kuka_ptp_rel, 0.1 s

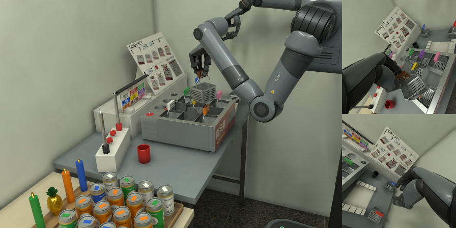R joints 5 83 1 121 66 -68 35, 542 -387 416, 0 -1 -100, 100 0 0, 27, tips 17 25 124, 25 68 124, 6 69 125, -13 40 66. L joints 17 5 -3 121 -164 101 172, 501 68 338, -1 0 -100, -91 42 1, 8, tips 16 -34 124, 25 -59 124, 6 -57 125, -14 -43 56. Torso joints 786. Base. Camera -65 1277 741, 47 -78 -40, -87 -50 -5

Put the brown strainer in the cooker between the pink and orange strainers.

R: PTP_REL {A1 -0.43, A2 0.04, A3 0.45, A4 0.32, A5 -0.04, A6 -0.05, A7 0.14}
L: PTP_REL {A1 1.09, A2 1.97, A3 -0.04, A4 -0.90, A5 3.99, A6 -0.14, A7 -1.34}
L: GRIP(0.0)
